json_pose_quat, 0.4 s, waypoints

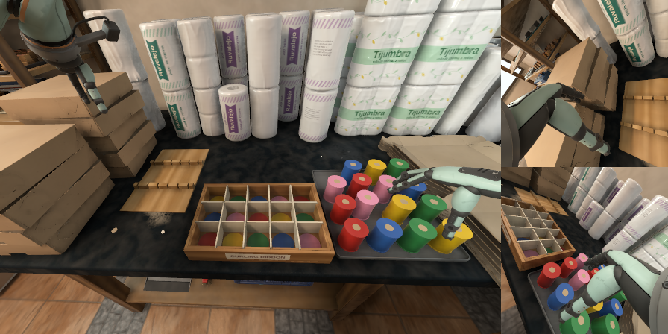R 460 -204 159, -5 19 -98, 81 58 7, 81, tips 13 -10 103, 18 89 104, 3 90 105. L 504 452 303, 0 0 -100, -50 -87 0, 81, tips 12 10 103, 18 -89 104, 3 -90 105. Base. Head 14 29. Camera 195 22 448, 73 21 -65, 24 -97 -5
{"right": {"position": [0.460, -0.204, 0.159], "rotation": [0.065, -0.455, -0.885, -0.072], "gripper": 0.081, "thumb": [0.013, -0.010, 0.103], "index": [0.018, 0.089, 0.104], "middle": [0.003, 0.090, 0.105]}, "left": {"position": [0.504, 0.452, 0.303], "rotation": [0.001, 0.966, -0.257, -0.001], "gripper": 0.081, "thumb": [0.012, 0.010, 0.103], "index": [0.018, -0.089, 0.104], "middle": [0.003, -0.090, 0.105]}, "base": [0.000, 0.000, 0.000], "head": [0.246, 0.502]}

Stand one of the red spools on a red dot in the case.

{"right": {"position": [0.464, -0.128, 0.161], "rotation": [0.002, -0.353, -0.936, 0.000]}, "left": {"position": [0.503, 0.452, 0.303], "thumb": [0.012, 0.010, 0.104], "index": [0.018, -0.089, 0.105]}}
